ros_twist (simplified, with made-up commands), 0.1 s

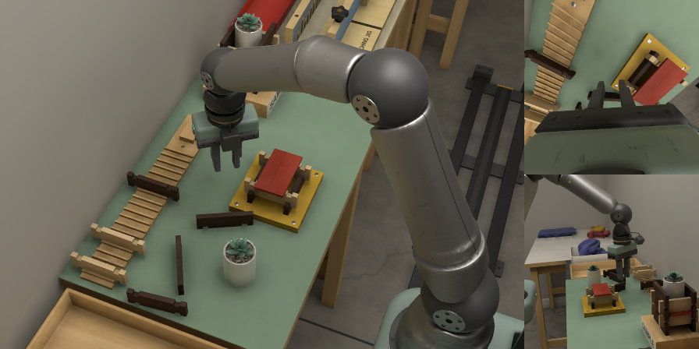R 498 -157 95, 0 0 -100, -80 -60 1, 25. Camera 113 688 1135, 23 -61 -76, -93 -37 2

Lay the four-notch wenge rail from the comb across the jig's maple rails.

twist: {linear: {x: 0.161, y: 0.060, z: -0.001}, angular: {x: 0.00, y: 0.02, z: 1.11}}
gripper: {position: 0.025}
